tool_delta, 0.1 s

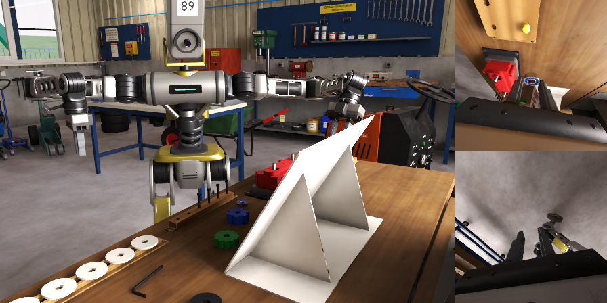R -464 280 1134, 0 100 -1, -53 1 85, 28. L 348 274 1187, -34 87 -36, 73 0 -69, 31. Base. Camera 412, 0 25 97, 100 2 0

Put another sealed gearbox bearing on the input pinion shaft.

R500500500 L463462509507499510469 B500500500
